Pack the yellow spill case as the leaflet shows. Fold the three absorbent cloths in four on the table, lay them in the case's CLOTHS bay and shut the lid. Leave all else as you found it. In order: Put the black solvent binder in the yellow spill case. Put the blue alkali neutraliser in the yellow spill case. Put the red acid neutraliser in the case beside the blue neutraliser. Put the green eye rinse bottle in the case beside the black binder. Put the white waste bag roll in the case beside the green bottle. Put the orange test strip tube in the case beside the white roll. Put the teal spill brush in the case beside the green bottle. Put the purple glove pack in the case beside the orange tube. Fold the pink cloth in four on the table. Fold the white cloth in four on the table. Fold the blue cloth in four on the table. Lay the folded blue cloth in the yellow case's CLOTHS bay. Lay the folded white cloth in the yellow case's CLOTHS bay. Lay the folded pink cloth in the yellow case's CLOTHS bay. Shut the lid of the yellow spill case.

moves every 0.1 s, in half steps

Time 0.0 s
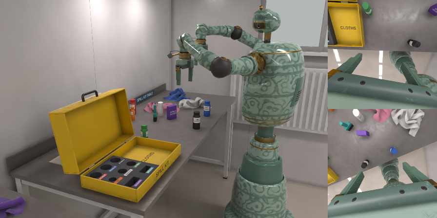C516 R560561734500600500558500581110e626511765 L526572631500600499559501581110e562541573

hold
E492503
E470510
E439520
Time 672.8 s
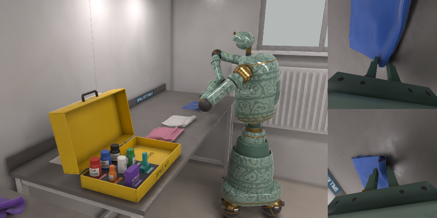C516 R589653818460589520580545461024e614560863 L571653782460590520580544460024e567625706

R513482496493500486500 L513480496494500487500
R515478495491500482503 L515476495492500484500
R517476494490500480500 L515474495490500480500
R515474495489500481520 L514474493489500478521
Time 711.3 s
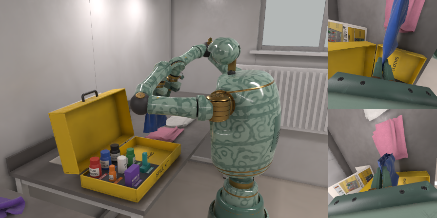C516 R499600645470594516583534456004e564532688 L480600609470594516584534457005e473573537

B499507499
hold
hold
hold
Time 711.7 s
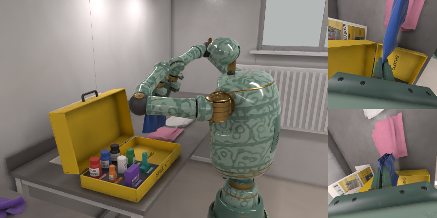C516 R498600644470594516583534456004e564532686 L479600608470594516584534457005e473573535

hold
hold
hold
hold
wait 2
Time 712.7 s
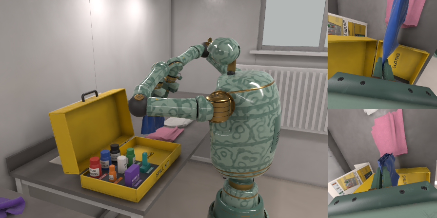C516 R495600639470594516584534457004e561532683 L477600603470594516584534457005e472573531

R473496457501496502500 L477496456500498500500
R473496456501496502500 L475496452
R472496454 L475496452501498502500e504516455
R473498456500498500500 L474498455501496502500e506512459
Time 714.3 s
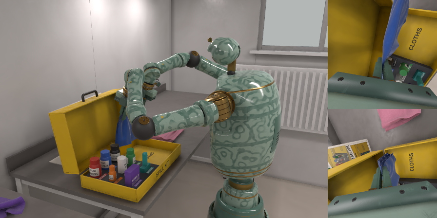C516 R465603608468593516585535460004e537541647 L448603572468593516585536461005e478586502

R483532498 L485532497499500503500
R492532502502500504500 L491532500499500503500
R496526502 L496528502
R498520501 L498520501501500502500
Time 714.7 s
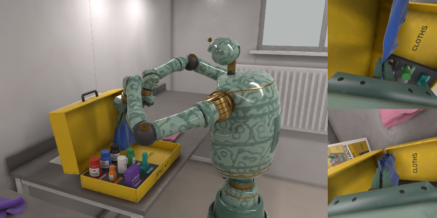C516 R463609608467593517584537461004e535545646 L445609572467593516584537460005e479592502

R499510503 L500508500501500502500
R501502502
hold
hold
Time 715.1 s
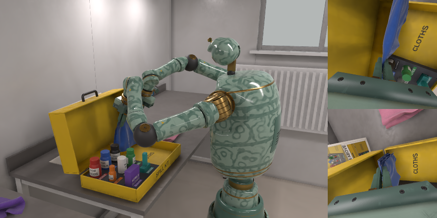C516 R463610609467593517584537461004e535546646 L445610572466593516584538461005e480593501

L500500500
hold
hold
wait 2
R502506499 L502506499
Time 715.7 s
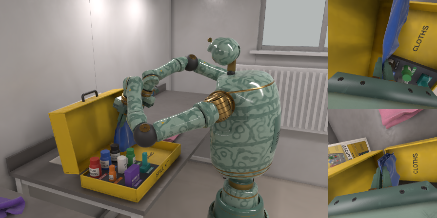C516 R463610609467593517584537461004e535546646 L445610572466593516584538461005e480593501

R504516498 L504516498
R505524497499500498500 L505524497501500497500
R507528496 L509528495
R516526492499500498500 L516528492499500498500
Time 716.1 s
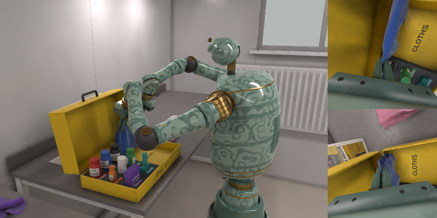C516 R464616608468593516584536460004e534548646 L447616571468593517584536461005e481596500

R526520489 L524522490
R531516486499500498500 L531516486499500498500e511510483
R533512485 L534514483498500496500
R535514484499500498500 L534514483
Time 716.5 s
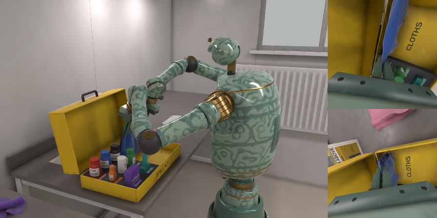C516 R470619605469594516585535460004e534548648 L453620568469594516585535460005e484598496

R536516483498500496500 L535516484498500496500
R535518484 L535518484498500496500
R533520485498500496500 L533520485498500496500
R531522486498500496500 L531520486498500496500
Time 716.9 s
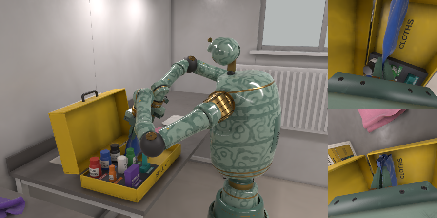C516 R477624601471595514586532460004e534548649 L460624565471595515586533460005e486598491

R531522486498500496500 L531524486498500496500
R529524487498500496500 L529526487498500496500
R529526487498500496500 L527526486498500496500
R528530488 L527528486498500496500
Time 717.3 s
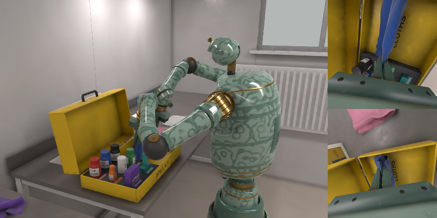C516 R484629599473595513586530459004e533550649 L466630562474595514586530459005e489599487

R525530487499498498500 L525530487
R525528487498500496500 L526530489498500496500
R528530488498500496500 L526528489
R526528489498500496500 L525528487498500496500e516512487
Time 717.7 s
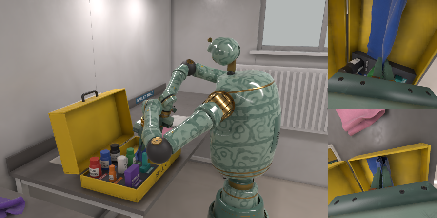C516 R489636596475596512587528459004e532553648 L472636560475596512587528459005e492600483

R526528489 L525530487
R526530489498500496500 L525530487499500498500
R526530489 L526530489498500496500
R526530489499500498500 L526530489498500496500
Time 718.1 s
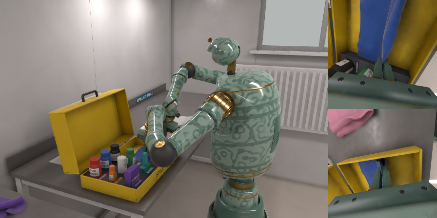C516 R494643593477597511587525459004e531556647 L477643557478597512588525459005e496602480

R526528489498500496500 L525528487498500496500
R528528488 L527528486498500496500
R526528489498500496500 L526528489498500496500
R521526489498500496500 L523526488
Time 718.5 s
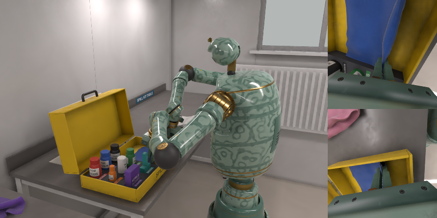C516 R500649591480597510588523458004e530560646 L482649555480597511588522458005e499603477

R518522491498500496500 L520522490499500498500
R517516493 L514516493498500496500
R512510496 L512510496
L506506499
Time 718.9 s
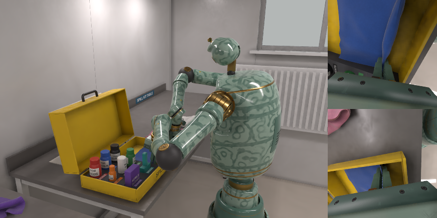C516 R502652590481598509588521458004e530563645 L485653553482598510588521458005e501603476

hold
R502500499
hold
R501500502500500500519 L502498499500500500518
R501498502
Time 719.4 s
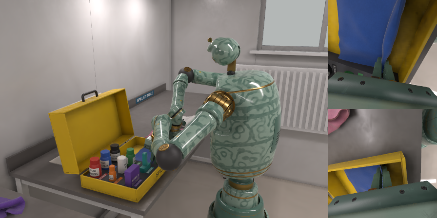C516 R502653590481598509588521458010e529563645 L485653553482598510588521458019e501603476

hold
L500500500
hold
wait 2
R504492498498500496500 L502490499497500499500
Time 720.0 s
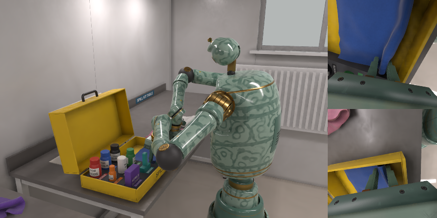C516 R502652590481598509588521458023e530563645 L485653553482598510588521458023e501603476

R505482497496500493503 L505480497495500496503
R505472497494500489500 L508470498494500489500
R505466497494500488500 L508464498494500488500
R505462497494500488500 L504462500494500488500
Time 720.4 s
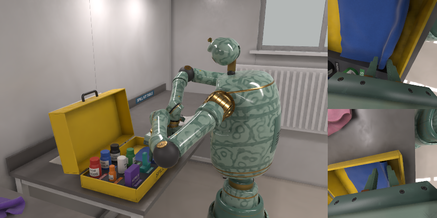C516 R503647589488599506590513457026e530561648 L486647553488599506589514457026e498601478

R504460498494500489503 L502460499494500489503
R498460501495500491500 L498458501496500493500
R495458503496500493500 L496458502497500495500
R495458503497500495500 L495460503497500495500
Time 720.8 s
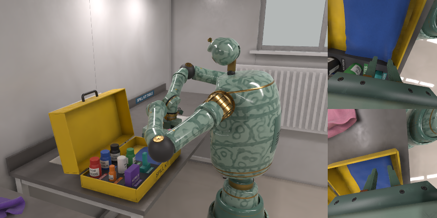C516 R503638589495600502590506457029e531558650 L486638553494600503590507457029e494597480

R495460503498500496504 L493460504497500495504
R493460504498500496500 L493458504497500495500
R493460504497500495500 L493458504497500495500
R495464503 L496464505
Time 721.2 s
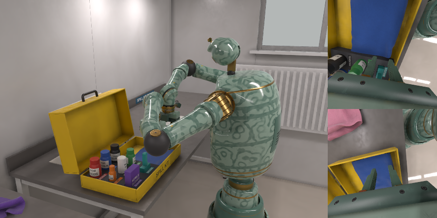C516 R502630590498600500590502457033e533554652 L484630553498600501590502457033e490592483

R495468503500500496500 L497470504499500498500
R498476501 L498478501498500496500
R500484500499500498500 L498484501499500498503
L498490501
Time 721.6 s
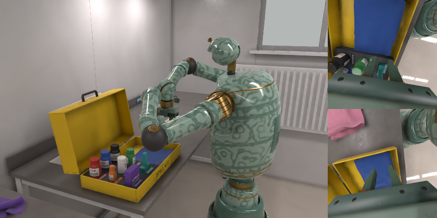C516 R501625590500600500590500457033e534551652 L484625554499600500590500457036e488589485

hold
R500498500
hold
hold
hold
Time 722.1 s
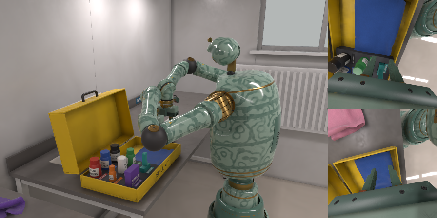C516 R501624590500600500590500457033e534551652 L483624554499600500590501457036e488589485

R504496516500500500505 L504496516500500500503
R509492534501500502510 L508492532500500500507
R511488553 L511488551
R513486563501500502505 L513486561501500502506
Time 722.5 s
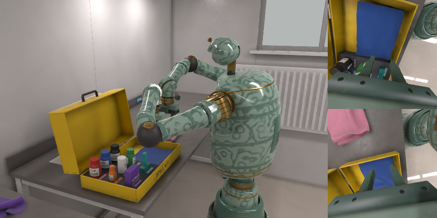C516 R502622598499600500590501457048e536549658 L485622562499600500590501457049e484589491

R514486570501500502500 L514484567
R516486570503500501506 L515486569503498501506
R517490572503500501500 L516490570
R520494573503500501503 L516494570504500503500
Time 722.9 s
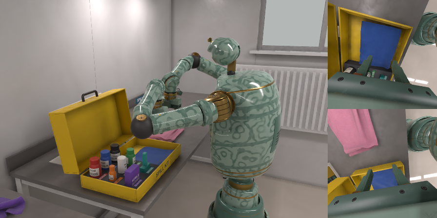C516 R506620614498600501590502457057e542546671 L488620577498600501591502458055e477587506

R520498573502500504500 L519498571
R522502572 L522502569501500502504
R523510571503500501500 L522508568501500502500
R523514571503500501504 L522512569
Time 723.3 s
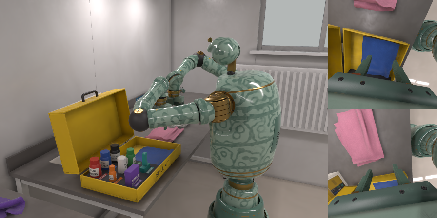C516 R510621630496600502590505457061e552546684 L492621592497600501590503458059e473586523

R524516569 L524516569504500503500e500520574
R525518570 L526518568502500504505e505524574
R525518570503500501500 L526520568
R524518569502500504504 L524520569503500501500
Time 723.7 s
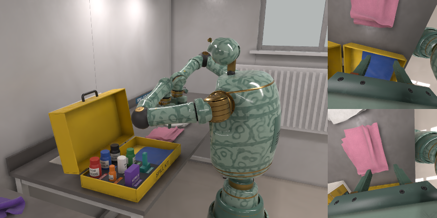C516 R516625645495600502590506458065e561548695 L498625607495600502591505458064e474589539

R525520570 L527520569504500503500
R526520572503500501500 L527520569502500504504
R525518570 L527520569e523522567
R526518568501500502504 L525520566503500501500e528526562
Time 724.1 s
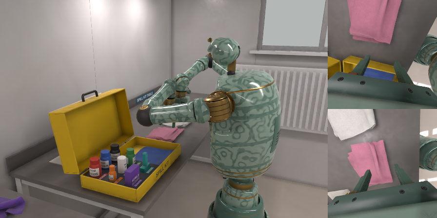C516 R521630660493600503590507458069e573551703 L503630622494600502590506458068e478592555

R524516560501502502500 L521516559e528522553
R520512551503502501500 L519514549
R514510540 L513512538503502501500
R510508528 L509508527504502503503
